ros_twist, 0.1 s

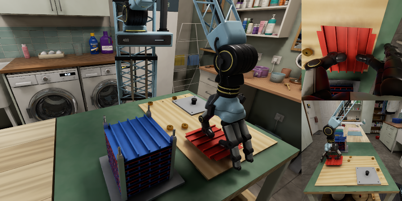R 798 280 47, 1 0 -100, 92 40 1, 24, tips 0 -26 158, 30 100 174, 0 22 160, -30 102 173. Base. Camera 1213 17 413, -89 7 -44, 7 100 1

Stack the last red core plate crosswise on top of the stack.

twist: {linear: {x: 0.009, y: -0.027, z: 0.253}, angular: {x: 0.00, y: 0.00, z: 0.00}}
gripper: {position: 0.009}
thumb: {thumb_x: 0.000, thumb_y: 0.000, thumb_z: 0.000}
index: {index_x: 0.000, index_y: -0.011, index_z: 0.005}
middle: {middle_x: 0.000, middle_y: 0.000, middle_z: 0.000}
ring: {ring_x: 0.000, ring_y: -0.020, ring_z: 0.011}
cmd_vel: {linear: {x: 0.000, y: 0.000}, angular: {z: 0.00}}
